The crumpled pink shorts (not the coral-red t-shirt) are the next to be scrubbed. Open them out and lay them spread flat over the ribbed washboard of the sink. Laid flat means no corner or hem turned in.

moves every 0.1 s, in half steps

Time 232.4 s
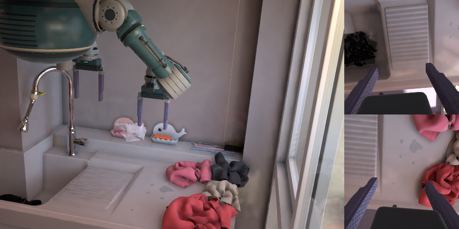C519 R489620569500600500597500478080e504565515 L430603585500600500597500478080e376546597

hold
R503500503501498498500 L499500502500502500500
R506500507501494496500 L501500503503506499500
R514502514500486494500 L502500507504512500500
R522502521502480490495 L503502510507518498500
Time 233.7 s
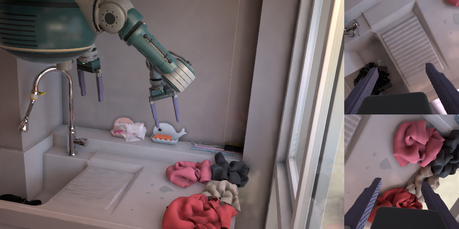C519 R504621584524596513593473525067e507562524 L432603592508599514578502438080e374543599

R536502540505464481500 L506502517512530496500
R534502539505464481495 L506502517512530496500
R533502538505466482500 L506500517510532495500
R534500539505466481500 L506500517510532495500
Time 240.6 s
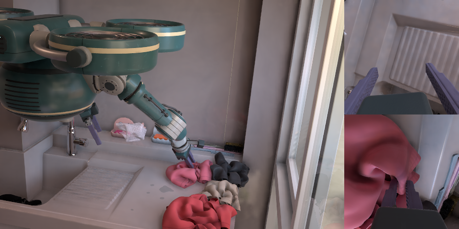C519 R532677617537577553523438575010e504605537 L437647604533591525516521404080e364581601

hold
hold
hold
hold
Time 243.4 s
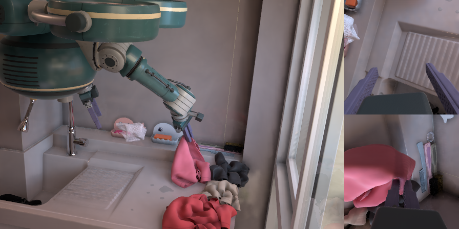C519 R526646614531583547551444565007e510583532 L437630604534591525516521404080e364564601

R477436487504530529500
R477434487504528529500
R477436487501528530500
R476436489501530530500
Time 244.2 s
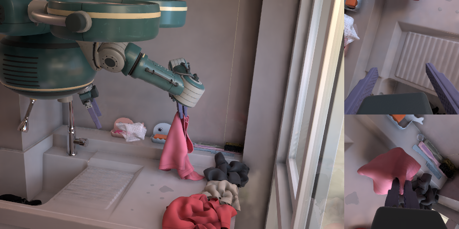C519 R517620609514589542589470533007e515574529 L437630604534591525516521404080e364564601

R476442489500528528500 L503500499501500498500
R479452488498530527500 L504500495500502494500
R479466488495532524500 L507498492500502489500
R479480488490532520500 L512498492499502487500
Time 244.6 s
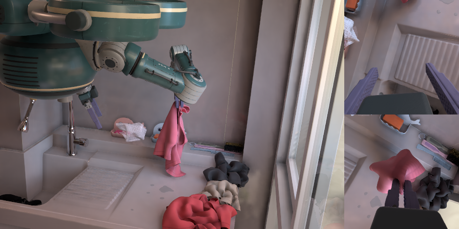C519 R512610606506592539598487514007e516572530 L438630603537589525516520403080e363565601

R477488487487534518500 L515496489498502484500
R480494486485534518500 L516496487498502482496
R480496486485534516500 L516496485499502480500
R478498485485534516500e494498521 L516496487499504480495
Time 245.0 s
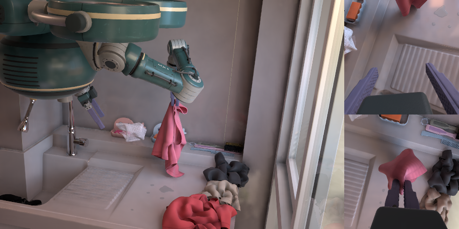C519 R508609604503596529600499492007e515573536 L441629600548585523517517403080e359568600

R478496485485534518500e501488515 L516496485497504480500
R480496486485534518500e506478513 L516496487497504480500
R480496486485534518500e507476509 L516496485499502480500
R478496485485534516500e508476507 L516496485499502480500
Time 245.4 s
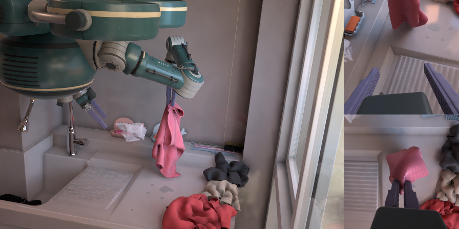C519 R504608601497598519594509468007e515570539 L444628597559578521517514402075e355571598

R478494485485534516500e506478507 L516496485499504480500
R478494485485534518500e504482506 L516496487497504480496
R477494487485534518500e504482506 L516496487497502480500
R477496487485534518500e502488505 L516496487499502480495
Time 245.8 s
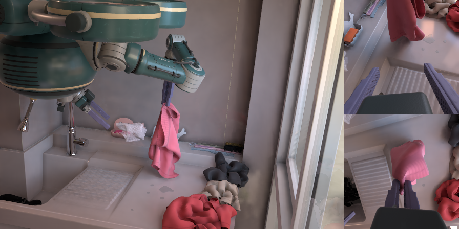C519 R499608598489599510583514446007e516566540 L447628594570569518516510402075e352576595

R477496487485534518500e500494504 L514494486499502480500
R477494487485534518500e499498502 L514494486499504480500
R477494487485534516500e501498498 L516496485497504480500
R477494487485534516500e500498500 L516494487499502480500
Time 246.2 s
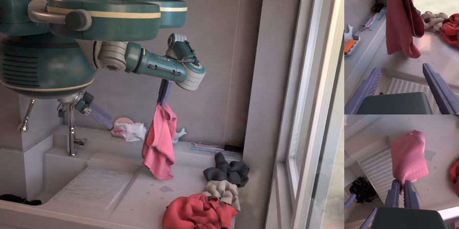C519 R494607595479598503566517427007e516565541 L450626591579559516515506401070e349580592

R477494487485534516500 L514494486499502480500
R476494489485534518500 L514494486499504480496
R476494489485534518500 L514494486497504480500
R476494489485534518500 L514496486498502482495
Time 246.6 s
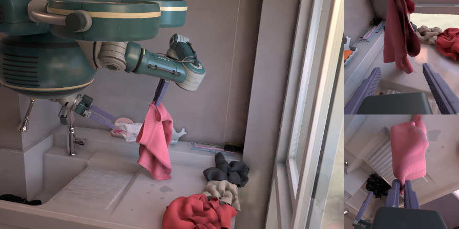C519 R490606593468595499545514412007e516565540 L453625589587548514514503401070e347585587

R478494490486532514500 L512496485498502482500
R482494491489526513500 L511496487499502485500
R487496495492520510500 L507496492498502489500
R491498496495514507500 L506498496498500493500
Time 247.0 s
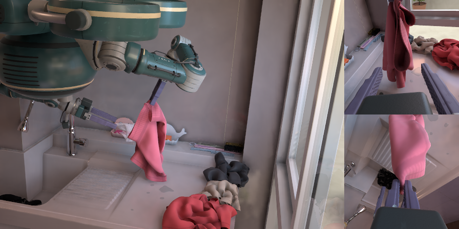C519 R486605591459591498527510404007e516566539 L455625586591539512513500401065e346590582

R496498499497506503500 L503498499500500496500
hold
hold
hold
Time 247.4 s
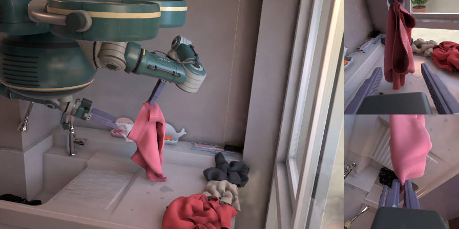C519 R485605590458591498524509403007e516566539 L456624586592537512513500401065e346590581

hold
hold
hold
hold
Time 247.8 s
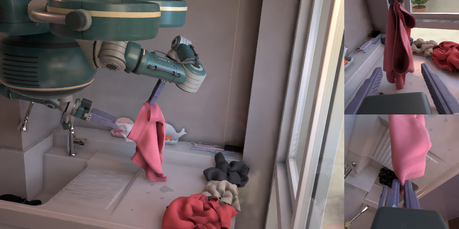C519 R485605590458591498524509403007e516566539 L456624586592537512513500401065e346590581

R500498500500502500500
hold
hold
hold
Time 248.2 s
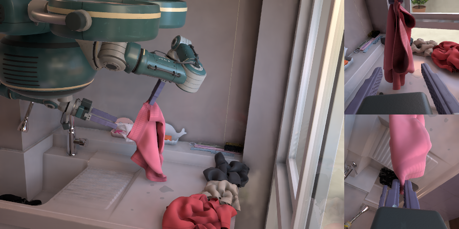C519 R485605590458591498524509403007e517566539 L456624586592537512513500401065e346590581

hold
hold
hold
hold
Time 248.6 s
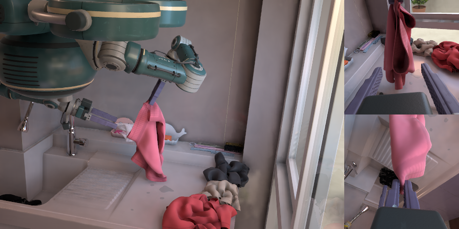C519 R485605590458591498524509403007e517566539 L456624586592537512513500401065e346590581

hold
hold
hold
hold
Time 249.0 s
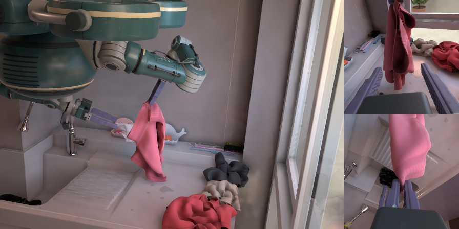C519 R485605590458591498524509403007e517566539 L456624586592537512513500401065e346590581

hold
hold
hold
L508506501
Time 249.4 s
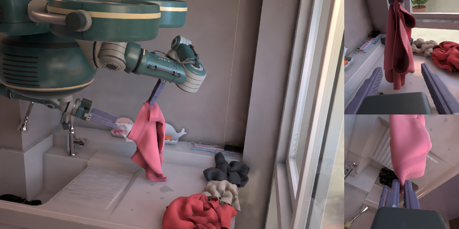C519 R485605590458591498524509403007e517566539 L456624586592537512513500401065e346590581

L518512503501500498496
L532522506502500494500
L544530508501500492493
L555536508500500494500
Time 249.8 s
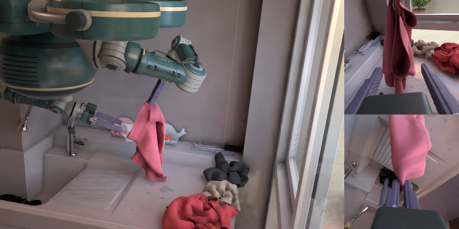C519 R485605590458591498524509403007e517566539 L461628587593534512512500401065e352594579

L560534510500500494500
L557528509
L547520507
L532512506
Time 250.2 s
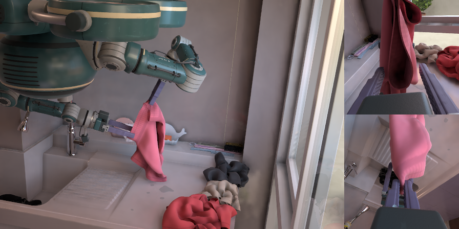C519 R485605590458591498524509403007e517566539 L473634589594531511512500401058e364598576

L520508503
L510504502
hold
hold
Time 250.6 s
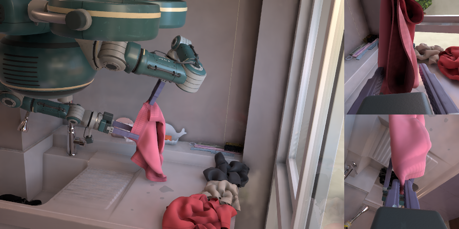C519 R485605590458591498524509403007e517566539 L475635589594531512512500401058e367598576

hold
L499500502500500500460
L499500502500500500460
L500500500500500500460
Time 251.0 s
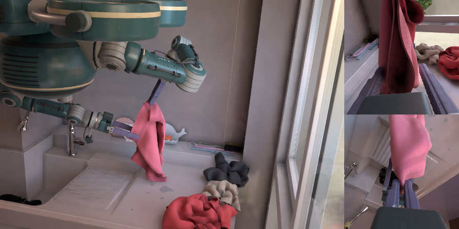C519 R485605590458591498524509403007e517566539 L475635589594531512512500401058e367598576

hold
L500500500500500500460
L500500500500500500460
L500500500500500500490
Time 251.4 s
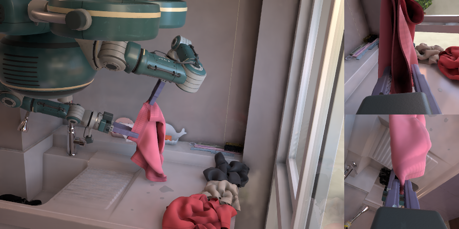C519 R485605590458591498524509403007e517566539 L475635589594531512512500401027e367598576

L500500500500500500490
L500500500500500500491
hold
L500500500500500500495
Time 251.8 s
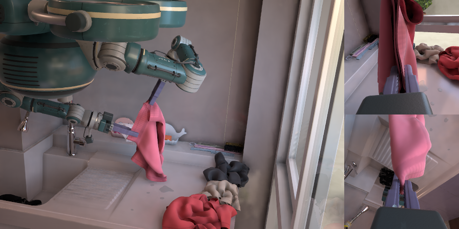C519 R485605590458591498524509403007e517566539 L475635589594531512512500401008e367598576

hold
hold
hold
hold
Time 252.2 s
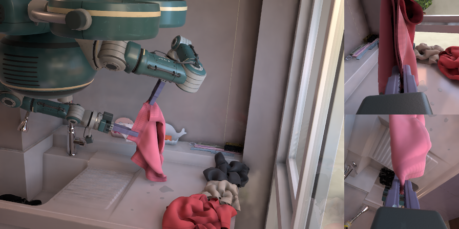C519 R485605590458591498524509403007e517566539 L475635589594531512512500401005e367598576

hold
hold
hold
hold
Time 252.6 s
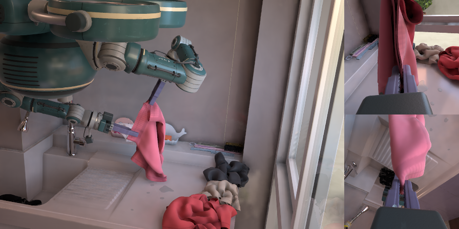C519 R485605590458591498524509403007e517566539 L475635589594531512512500401005e367598576

hold
Le498506493
hold
L500498500
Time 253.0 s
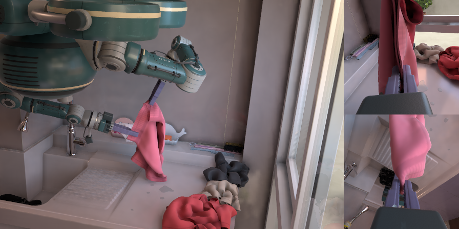C519 R485605590458591498524509403007e517566539 L475635589594531512512500401005e366599575

R499498502502498501500 L497496503500502504500e496496505
R499498504504496501500 L492490505500502511500e492486521
R498498506506494502500 L485478505499504519500e488470543
R498498506506492502500 L479470509499506525500
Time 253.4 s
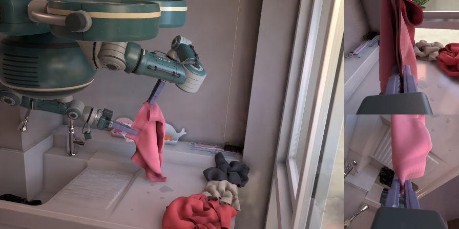C519 R485605591457591499527511404007e516566539 L474633590592537511511501401005e365597579

R497496507507488503500 L472464511498506533500
R497496507509486505500 L468462511498508538500
R497496507511486506500 L466460511498508540500
R497496507511486504500 L466460511498508540500
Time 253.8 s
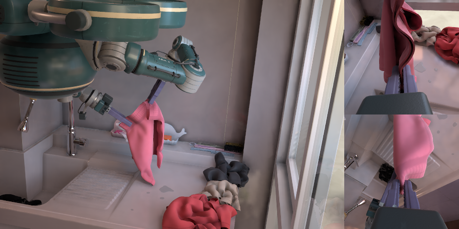C519 R484604592455589500534518408007e516567539 L468626592581559506507502400005e365582593

R495496507509486504500 L466458511498508540500
R495496509509486504500 L465456512498508540500
R496496509511486504500 L465456512497508537500
R496496509511486504500 L466456511497508537500
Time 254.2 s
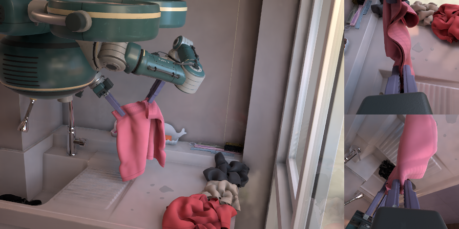C519 R483603594452588502543525413007e516567540 L460617594562578502501502400005e368565601

R493498508511486504500 L466458511498508538500
R486500508511484504500 L465460512500508539500e534432506
R481504506512484502500 L465464512502508539500e538434502
R474508505512484502500 L465468512502506539500
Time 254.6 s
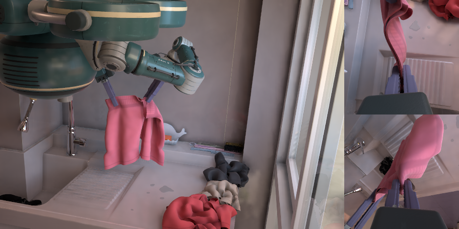C519 R481604596450586503551532420007e515568541 L453609597539592500496502400005e374551603

R468512505512484502500 L468474511502506539500
R463512507514484503500 L467474513505508538500
R463514507514484503500 L467476513507508539500
R464514505514484503500 L467474513507506539500e545476483
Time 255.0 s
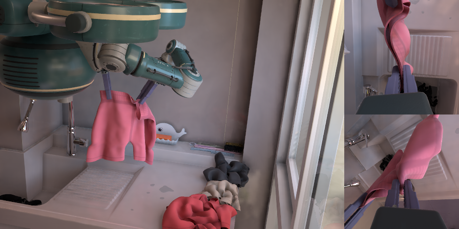C519 R474606597448585505558540429007e514571541 L446604599513599501490503400005e383543600

R464514505514482503500 L467474513505506538500e545492483
R461514507514482503500 L467474513505508538500e546500481
R461514507514484503500 L466474515507508539500e547496477
R464514505514484503504 L467474513507506537500e548490475
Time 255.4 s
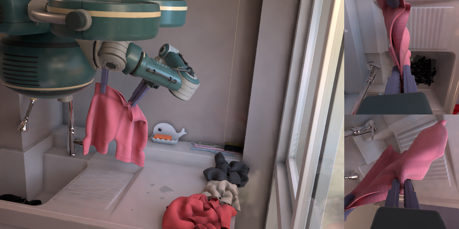C519 R466609598446584507565547440007e512574542 L440599602486599505485503401005e392542596

R468512505514484503500 L470474512506506534500e542494475
R472512506516482504510 L474478512504506529500e538502478
R479510505518478503504 L482482508504504523500
R487508501520476503508 L488488504503504514500
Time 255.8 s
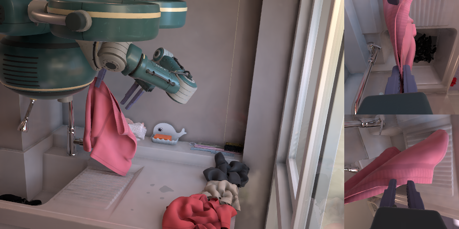C519 R460612599443582509571554455017e510577543 L434595604467594508481502402005e399542592

R494506500525474503500 L495492502502502507500
R500504500526472504522 L497496501
R502502501526472504500
R504502501525472503534
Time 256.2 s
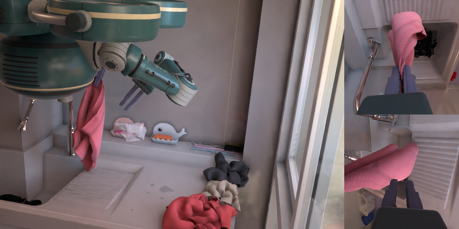C519 R460613599439579511576562479018e511578540 L433594604464593509481502402005e400541591

R507502498526472504500 L502500501
R514498497527474502521
R522496493529474502500
R524494492529476502505
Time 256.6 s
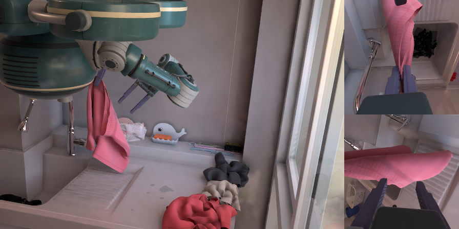C519 R462612598436575514576564505048e512578537 L434594605464593509481502402005e400541591

R530494490529476502500
R530492490529474502500
R531492491531474503500
R530492490531474503504
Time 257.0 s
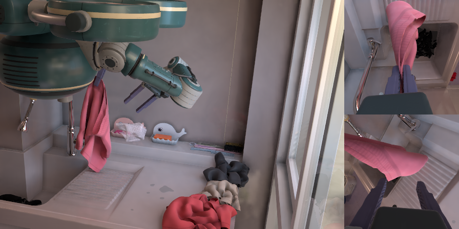C519 R468611596431570518572562532050e514577531 L434594605464593509481502402005e400541591

R530492490531476503500
R530494490529476502500
R527498491529476502500
R524504492532476501500
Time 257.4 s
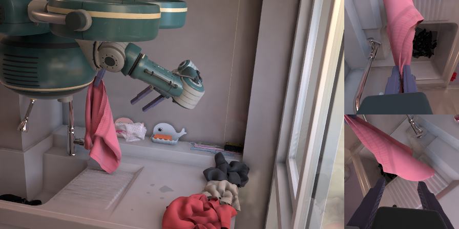C519 R474610594427565520563554556054e515576527 L434594605464593509481502402005e400541591

R520512493533478502500
R518518492534480500503
R515522493534482500500
R514522492534482500500
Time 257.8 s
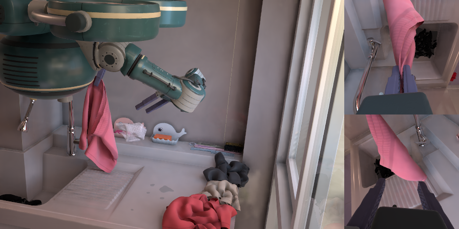C519 R478613593423560524554539575056e514578524 L434594605464593509481502402005e400541591

R514522492534482500500
R515524493534480500500
R515524495534480500500
R513522494534482500500
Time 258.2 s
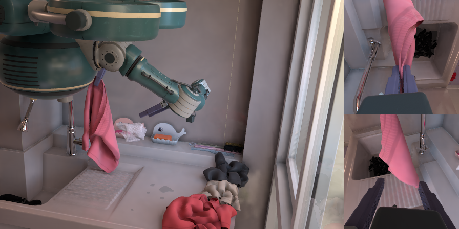C519 R481618591420553527542519588057e512581523 L434594605464593509481502402005e400541591

R511520494532484499500
R511516494526486499500
R508512497519490501500
R505508498511494500500
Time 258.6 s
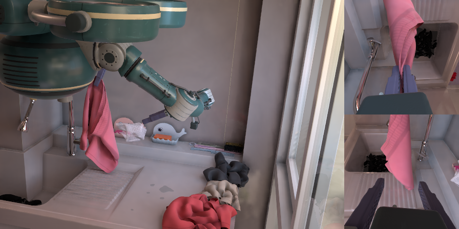C519 R483621590417547528533502594057e510584523 L434594605464593509481502402005e400541591

hold
hold
R502500501500500500500
hold
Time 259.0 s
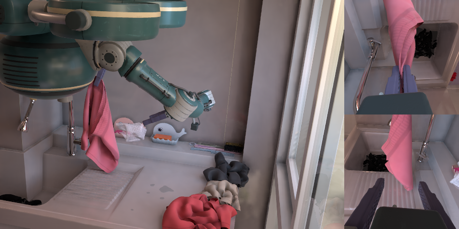C519 R483621590416547528532500595057e510584523 L434594605464593509481502402005e400541591

hold
hold
hold
hold
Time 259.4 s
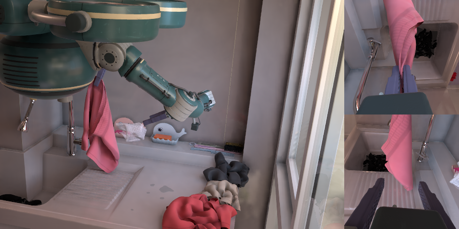C519 R484621590416547528532500595057e510584523 L434594605464593509481502402005e400541591

hold
hold
hold
hold
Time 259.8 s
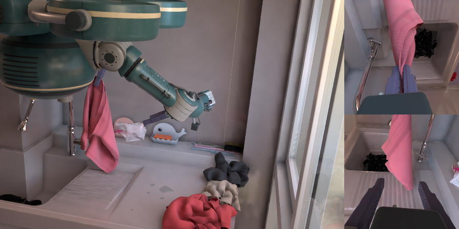C519 R484621590416547528532500595057e510584523 L434594605464593509481502402005e400541591

hold
hold
hold
hold
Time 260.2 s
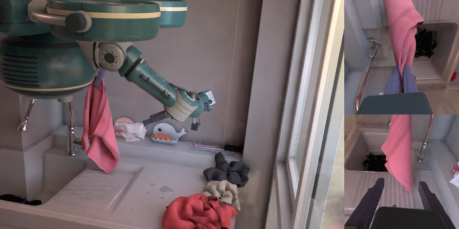C519 R484621590416547528532500595057e510584523 L434594605464593509481502402005e400541591

hold
hold
hold
hold
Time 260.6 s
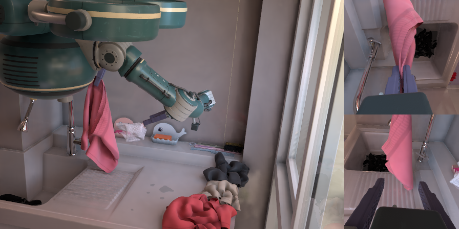C519 R484621590416547528532500595057e510584523 L434594605464593509481502402005e400541591

hold
hold
hold
hold
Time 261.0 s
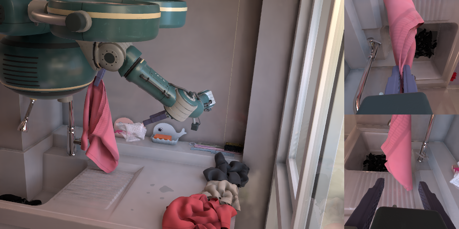C519 R484621590416547528532500595057e510584523 L434594605464593509481502402005e400541591

hold
hold
hold
hold
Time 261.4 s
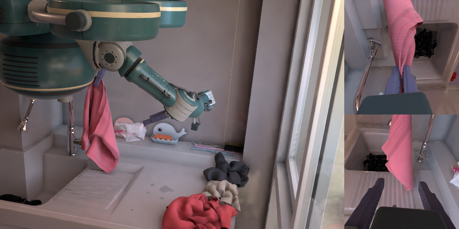C519 R484621590416547528532500595057e510584523 L434594605464593509481502402005e400541591

hold
hold
hold
hold
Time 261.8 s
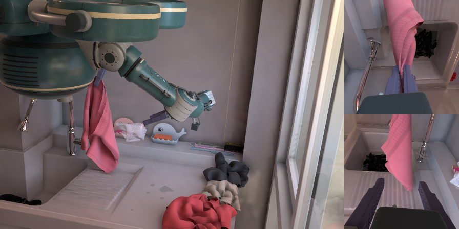C519 R484621590416547528532500595057e510584523 L434594605464593509481502402005e400541591

hold
hold
hold
R497500501 L502498501500498500500
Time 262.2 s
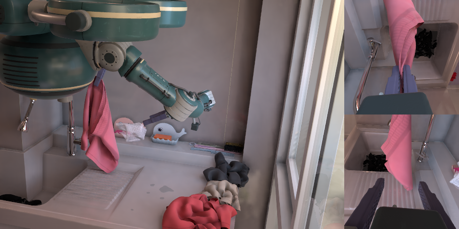C519 R484621590416547528532500595057e510584523 L434594605464593509481502402005e400541591

R497500503500502500500 L501498503501492498500
R494498504500506500500 L504500506502482494500
R493498506501508498500e504494484 L506500507501474492500
R493498508499510497500 L509500510501468492500
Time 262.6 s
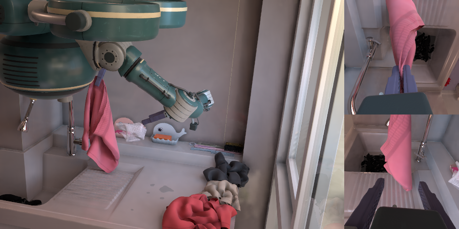C519 R482621591418547531535500594057e510584522 L434594605466594506492503400005e400541591

R492496510498512499500 L511498511502464490500
R489496511498512499500 L510500512502462488500
R489496511501512498497 L510500512502462488500e495494502
R489496511501512498500 L510500512502460488500
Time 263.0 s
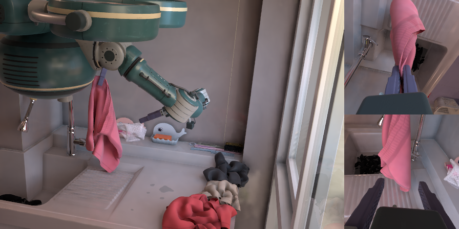C519 R481621593421549537543500590057e510584518 L436594608473596499517504402005e400541591

R490496509500512500500 L510498512502460488500
R492496510498512499500 L510498512502462488500
R492498510498512499496 L513500511502462490500
R492498510499512497500 L512500513502460490500
